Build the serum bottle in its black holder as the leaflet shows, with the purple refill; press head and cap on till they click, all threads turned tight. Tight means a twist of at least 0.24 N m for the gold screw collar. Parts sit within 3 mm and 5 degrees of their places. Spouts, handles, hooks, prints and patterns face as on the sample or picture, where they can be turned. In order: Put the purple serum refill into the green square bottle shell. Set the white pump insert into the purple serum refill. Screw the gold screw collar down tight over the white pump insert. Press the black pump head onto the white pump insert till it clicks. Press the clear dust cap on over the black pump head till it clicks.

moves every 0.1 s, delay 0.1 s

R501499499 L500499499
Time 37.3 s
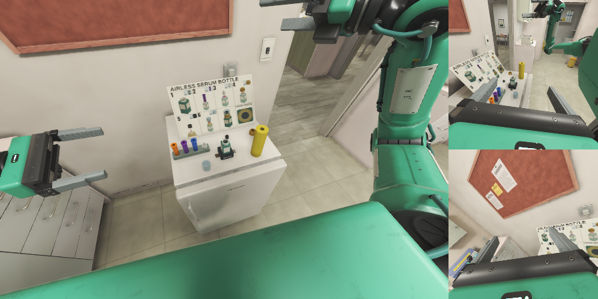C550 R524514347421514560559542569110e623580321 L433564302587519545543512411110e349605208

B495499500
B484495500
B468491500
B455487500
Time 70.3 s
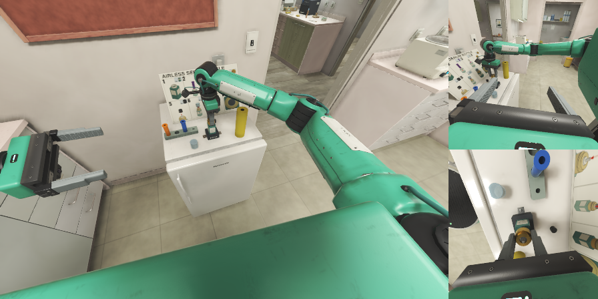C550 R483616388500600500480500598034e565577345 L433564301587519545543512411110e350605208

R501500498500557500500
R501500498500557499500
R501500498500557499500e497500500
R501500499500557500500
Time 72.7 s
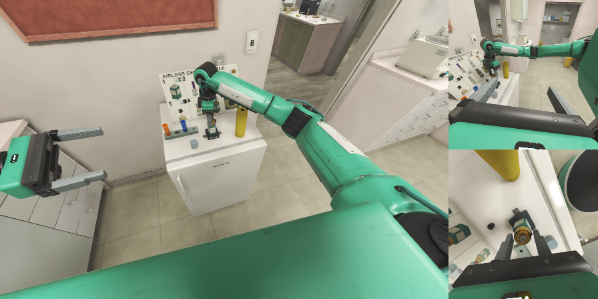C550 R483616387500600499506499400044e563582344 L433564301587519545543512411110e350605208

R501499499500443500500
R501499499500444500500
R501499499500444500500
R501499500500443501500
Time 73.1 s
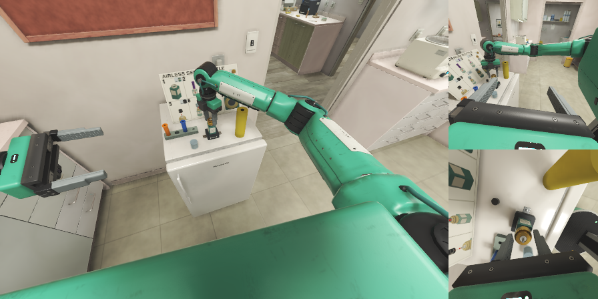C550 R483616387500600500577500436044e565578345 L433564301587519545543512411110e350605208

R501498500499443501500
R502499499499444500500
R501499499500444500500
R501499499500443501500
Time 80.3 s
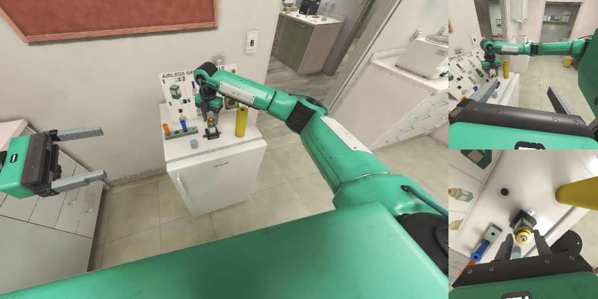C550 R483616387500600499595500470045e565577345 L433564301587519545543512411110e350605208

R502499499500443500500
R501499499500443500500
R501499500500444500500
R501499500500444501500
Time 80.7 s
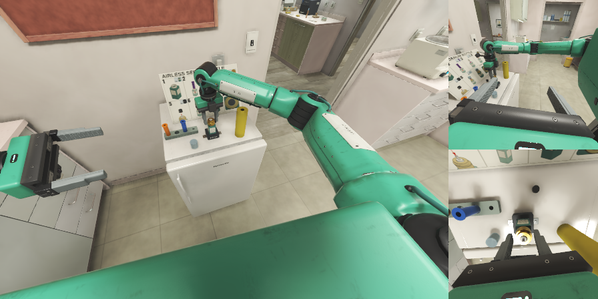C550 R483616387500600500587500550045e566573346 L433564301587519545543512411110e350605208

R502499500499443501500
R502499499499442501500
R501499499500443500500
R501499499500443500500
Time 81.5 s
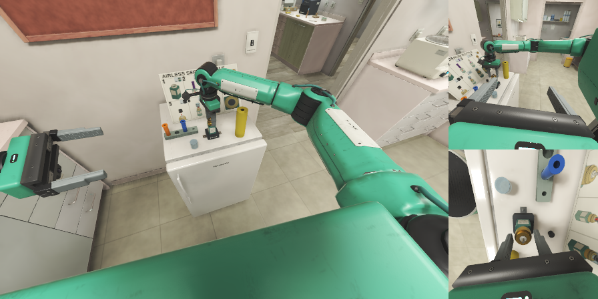C550 R483616388500600500444500583045e567569347 L433564301587519545543512411110e350605208

R501499499499443500500
R501499499499443500500
R501499499500443500500
R501499499500443501500
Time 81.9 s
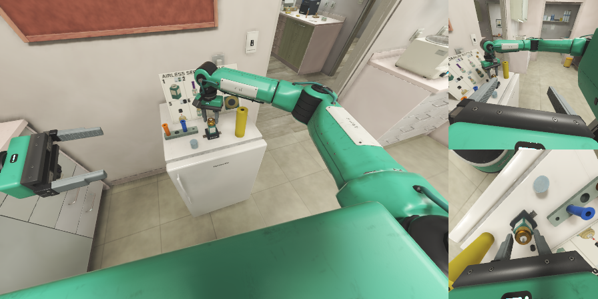C550 R483616387500600499401500515045e567567347 L433564301587519545543512411110e350605208

R501499499499442500500
R501499500500443500500
R501499500500446500500
R501499499500466500500
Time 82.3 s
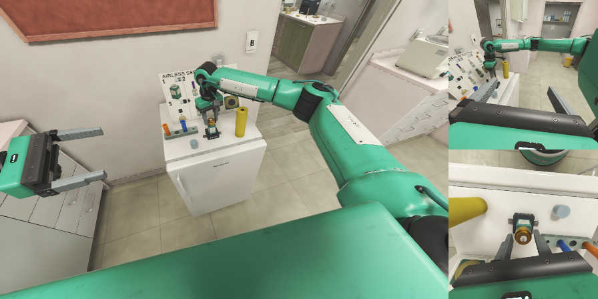C550 R483616387500600500422500438045e567565347 L433564301587519545543512411110e350605208

R501499499500487500500
hold
R501499499500500500480
hold
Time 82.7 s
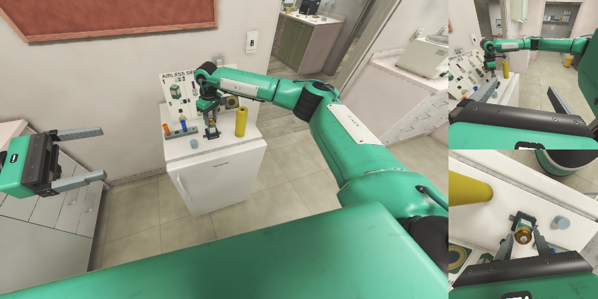C550 R483616387500600500436500423045e567565347 L433564301587519545543512411110e350605208

hold
hold
R501500499500503501500
R501500499500521500500
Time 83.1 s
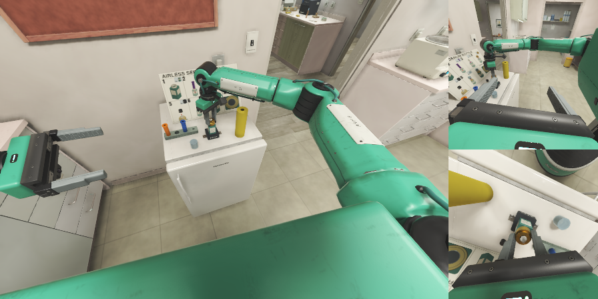C550 R483616387500600500436500423034e567565347 L433564301587519545543512411110e350605208

R501500499500541500500
R501500499500551500500
R501500499500553500500
R501500499500552500500
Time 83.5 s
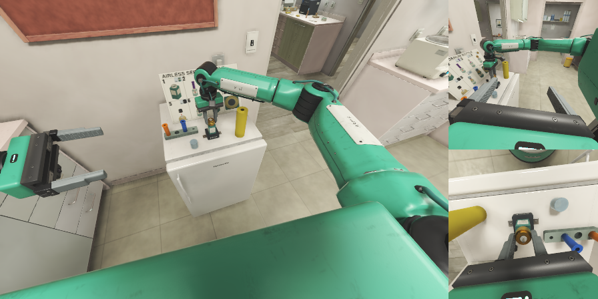C550 R483616387500600499405500470034e567565347 L433564301587519545543512411110e350605208

R501500499501553500500e499508499
R501500499501554500500
R501500499500553500500
R501500500500553500500
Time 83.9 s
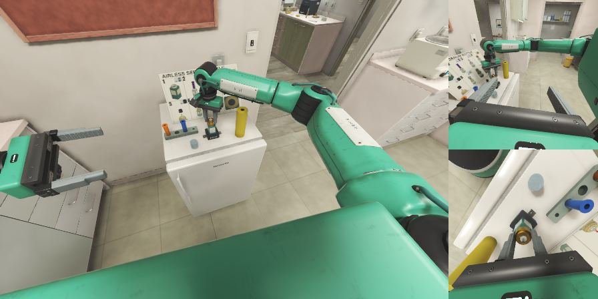C550 R483616387500600500411500545034e567568347 L433564301587519545543512411110e350605208

R501500499501553500500
R502500499501554500500
R502500499500553500500
R501500499500553500500
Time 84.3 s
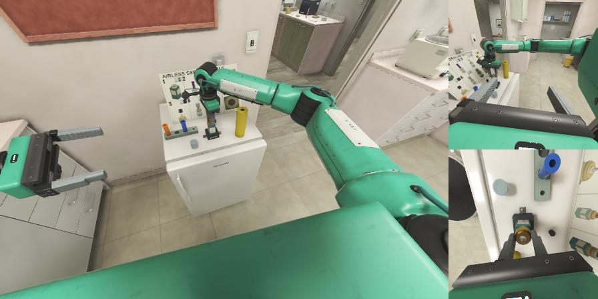C550 R483616387499600500467500594034e567569347 L433564301587519545543512411110e350605208

R501500499500553499500
R501500499500554499500
R501500499500553500500
R502500499500553500500
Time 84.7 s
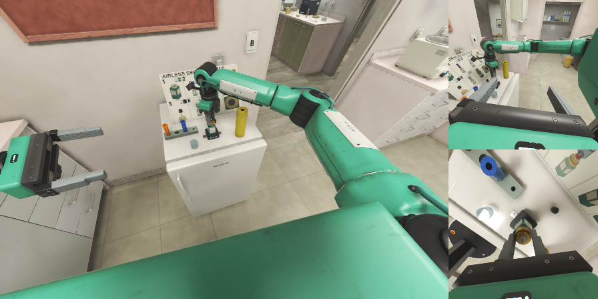C550 R483617388500600500542500591034e566571346 L433564301587519545543512411110e350605208

R502500499500553500500
R501500499500553499500
R501500499500554499500e494509499
R501500499500556500500
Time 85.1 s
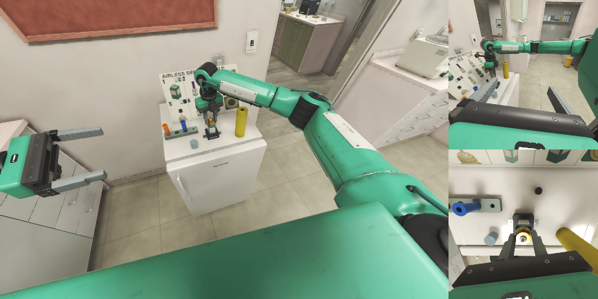C550 R483617387500600500592500540035e566573346 L433564301587519545543512411110e350605208

R501500499500558500500
R501500499500558500500
R501500499500557500500
R501500500500554500500
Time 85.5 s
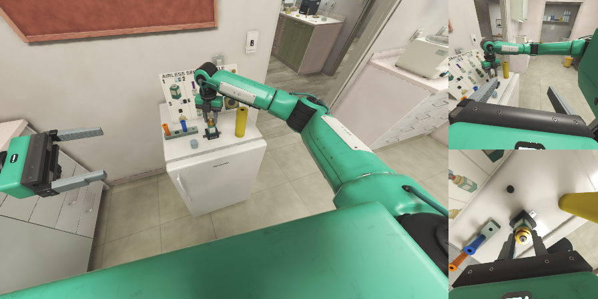C550 R483617387500600500594500467036e565576346 L433564301587519545543512411110e350605208

R501500500500550499500
R501500500500547499500
R501500499501547500500
R501500499501546500500
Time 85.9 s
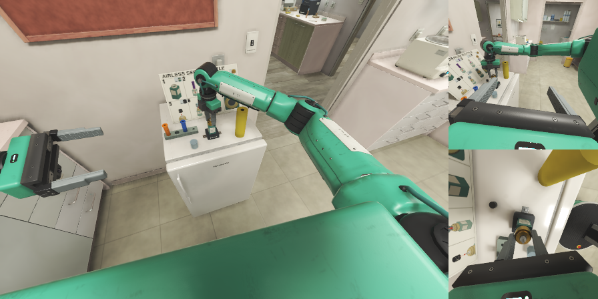C550 R483617387500600499555500417035e565578345 L433564301587519545543512411110e350605208

R502500499500543500500
R502500499499530500500
hold
R502500499500507499500
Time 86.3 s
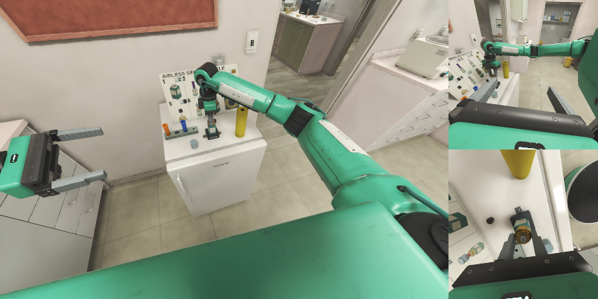C550 R483617387499600500514500401035e564580345 L433564301587519545543512411110e350605208

hold
hold
R502500499500503500510
hold
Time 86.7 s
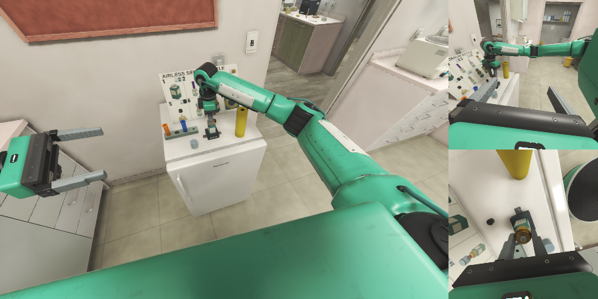C550 R483617387500600500512500401034e564580345 L433564301587519545543512411110e350605208

hold
hold
R501498499500497500500
R501498499500479500500
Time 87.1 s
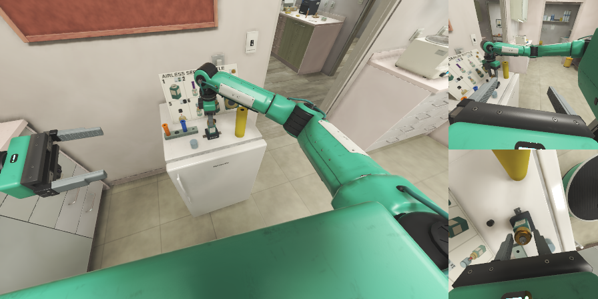C550 R483617387500600500510500401044e564581345 L433564301587519545543512411110e350605208

R501498499500459500500
R501498500499448500500
R501498500499446501500
R501498499500445501500
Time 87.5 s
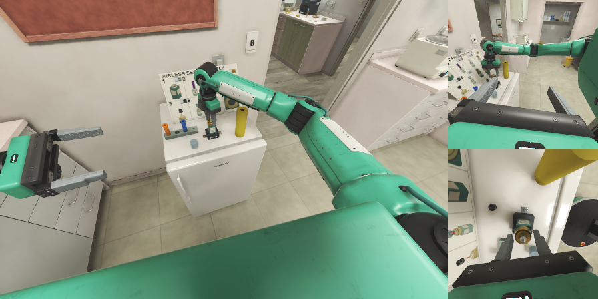C550 R483617388500600499564499423044e565578345 L433564301587519545543512411110e350605208

R502498499500445501500
R501498499500446500500
R501498500500446500500
R501498500500445500500
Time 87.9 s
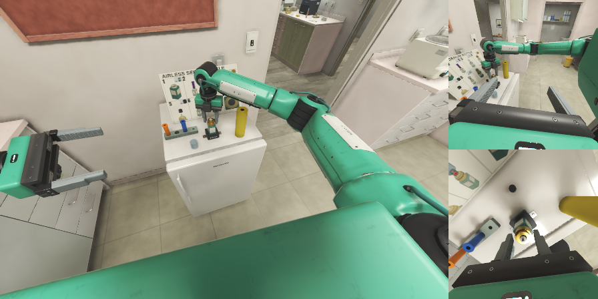C550 R483616387500600499600500491044e566575346 L433564301587519545543512411110e350605208

R502497500500449501500
R501492499500468501500
R501485500501487501500
R502476503503496503500
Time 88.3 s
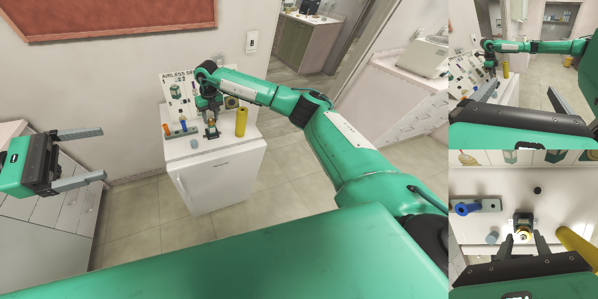C550 R483614387499600500588501548044e566572346 L433564301587519545543512411110e350605208

R505473508506497505497
R513485521509495507500e518500498
R521502534511493508500
R526515540511493509500
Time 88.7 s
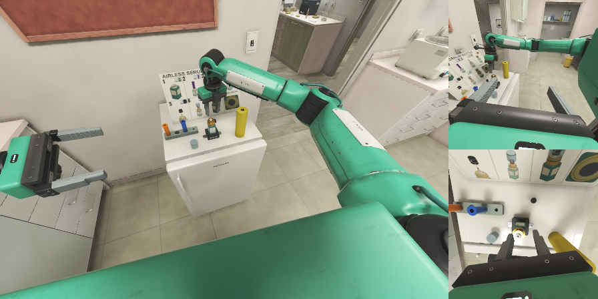C550 R487607394492599510584502554041e571569346 L433564301587519545543512411110e350605208

R526518541511493509500
R526518540510494508500
R525518539510494508497
R525519538510494508500
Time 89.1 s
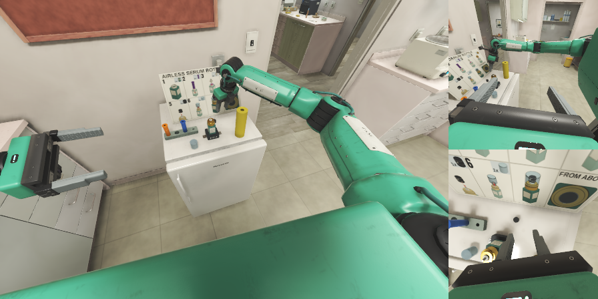C550 R497614411479595523579503562041e581574343 L433564301587519545543512411110e350605208

R525520539511494508500
R523519536510494508500
R520518531509494507500
R514515520507496505500
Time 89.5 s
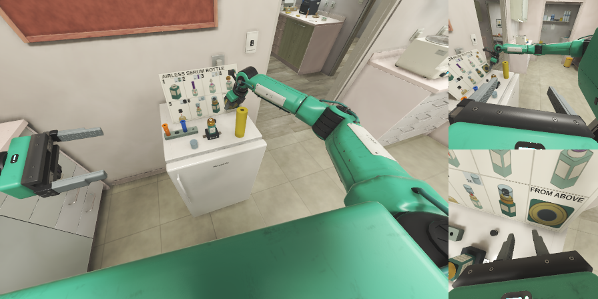C550 R506623427466588533572502569038e588580340 L433564301587519545543512411110e350605208

R508512511506498504500
R502506504503499502500
hold
hold
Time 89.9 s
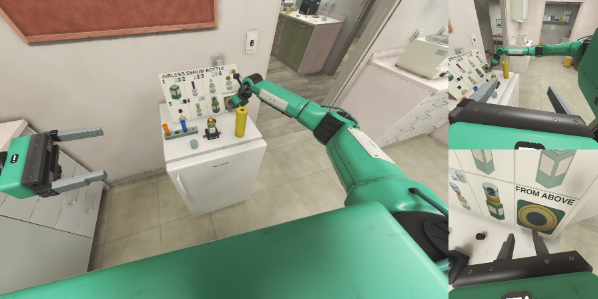C550 R509627432461584537570501572038e590584338 L433564301587519545543512411110e350605208

R501499499
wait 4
R500499499
hold
R500500499
hold
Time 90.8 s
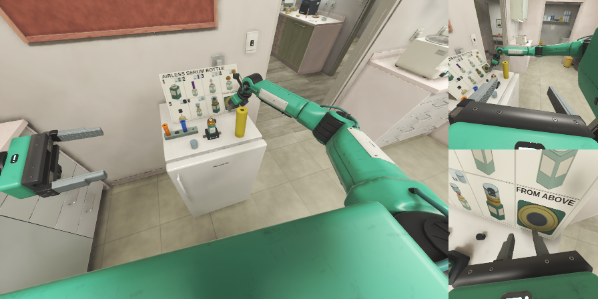C550 R509627432461584537570501571038e589584339 L433564301587519545543512411110e350605208

R500499499
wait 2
R501497499500498499500
R500495498500495498500
R498493496500490496500
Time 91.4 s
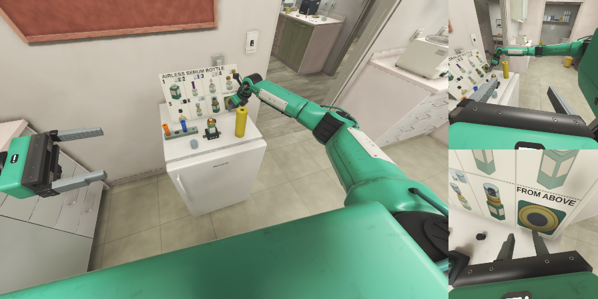C550 R509627431461584537569501572038e589584339 L433564301587519545543512411110e350605208

R496493494500487494500
R493494493500485493500
R490496491499483492500
R488499489499483492500
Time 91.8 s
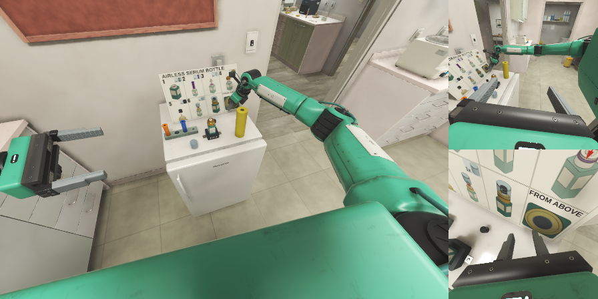C550 R507625430462587530556496583038e586581340 L433564301587519545543512411110e350605208

R488499489499483492500
R487500488499483492500
R487501489499483492500
R487501489499483492500
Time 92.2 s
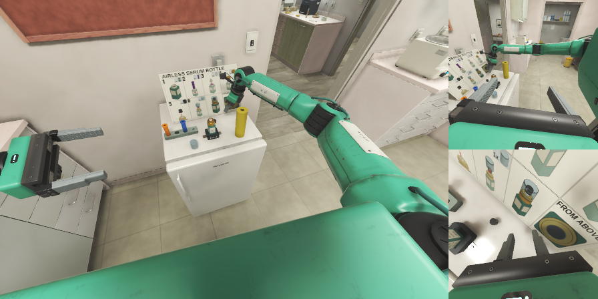C550 R502625425466592520533492594038e580579343 L433564301587519545543512411110e350605208

R487501489500483492500
R487501488500483492500
R488501489499483492500
R488501489499483492500
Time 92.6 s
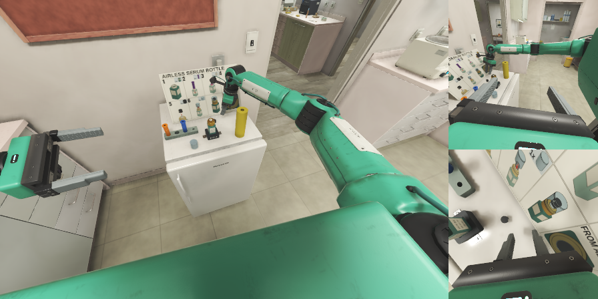C550 R496626421473596511507490599038e572576345 L433564301587519545543512411110e350605208

R487501489499483492500
R488501489499483492500
R488501489499483492500
R489502490500483492500
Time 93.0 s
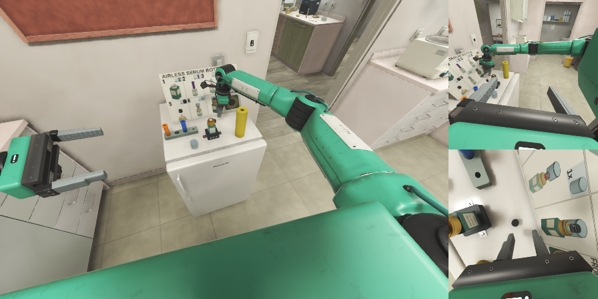C550 R490627417483598504481492598038e563574346 L433564301587519545543512411110e350605208

R490503491500483492500
R493504492499484493500
R495504494499486494500
R498505496500489495500
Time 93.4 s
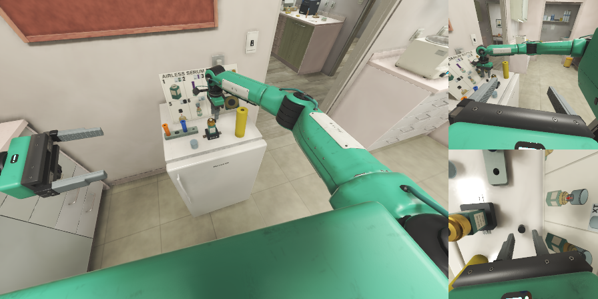C550 R486629413494600501457497590038e555572346 L433564301587519545543512411110e350605208

R500504498500493497500
R501502499500497498500
hold
hold
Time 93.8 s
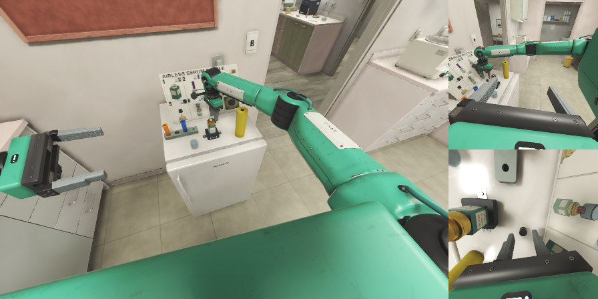C550 R485631412499600500447500585038e551572346 L433564301587519545543512411110e350605208

hold
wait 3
R502499499
hold
hold
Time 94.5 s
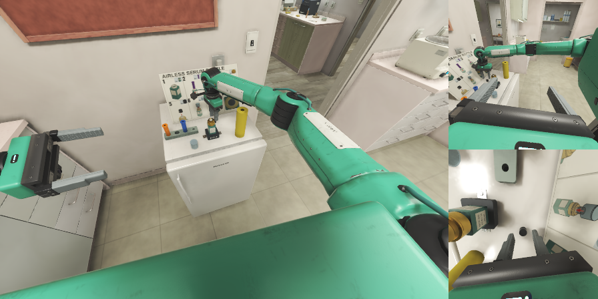C550 R485631412499600500447500585038e551572346 L433564301587519545543512411110e350605208

hold
R501505499
R501511498
R501514498499499501500
R501512499
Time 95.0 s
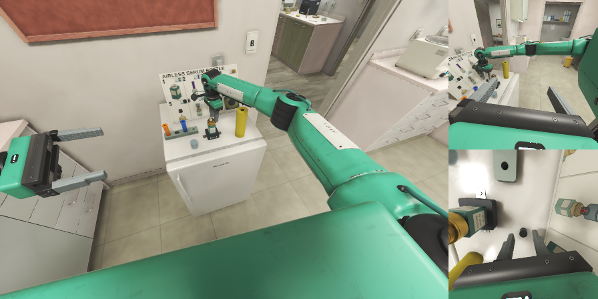C550 R485633412499600500447500585038e551573346 L433564301587519545543512411110e350605208

R501507499
hold
R501499499
R501499499500500500491
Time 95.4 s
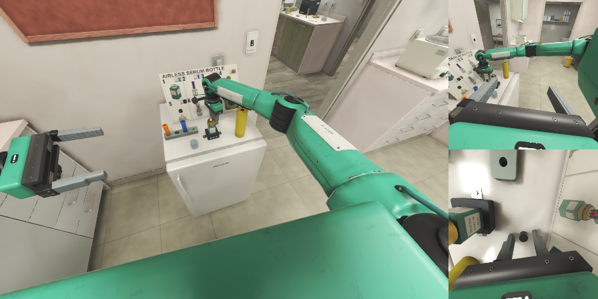C550 R485637412498600499446500584038e551575346 L433564301587519545543512411110e350605208

R501500499
hold
hold
R501499499500500500484
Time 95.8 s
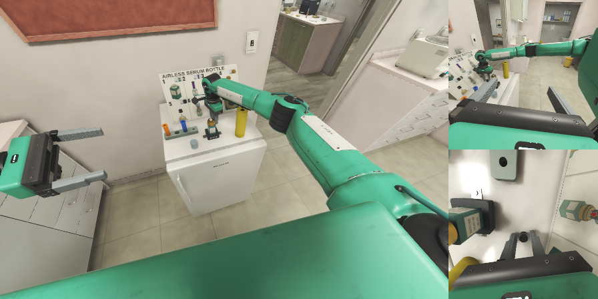C550 R485637412499600499446500584029e550575346 L433564301587519545543512411110e350605208

hold
hold
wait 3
R501494499500502500500
R501488499501504501500
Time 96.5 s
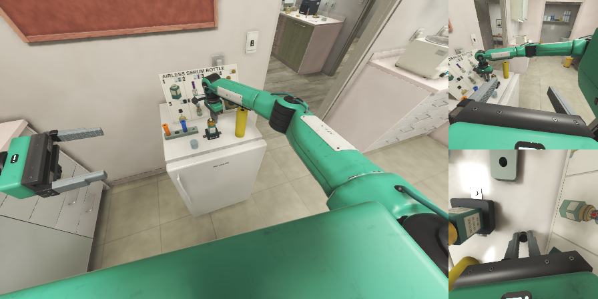C550 R485637412499600499446500584018e550575346 L433564301587519545543512411110e350605208

R501482500501508501500
R501480499501513501500
R500478499501517501500
R501476499501518502500
